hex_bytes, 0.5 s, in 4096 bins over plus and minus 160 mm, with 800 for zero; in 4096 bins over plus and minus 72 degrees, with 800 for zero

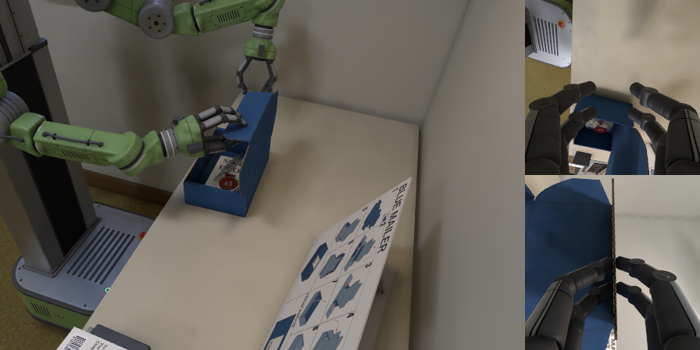R -19 582 818, 91 -8 40, -10 -99 3, 0, tips 18 -4 146, 18 10 146, -18 10 147, -18 -4 145. L 17 670 1123, -10 94 -33, 100 9 -2, 40, tips 18 28 146, 18 -28 146, -18 -28 146, -18 28 147. Base. Camera 802, 4 67 74, 100 -6 0

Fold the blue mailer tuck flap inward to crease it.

7DC93E834A588089FCFFF8008008008008008008007FA7F28007F5809800800800800800800AE2800800800800800800800800800800800800800800800
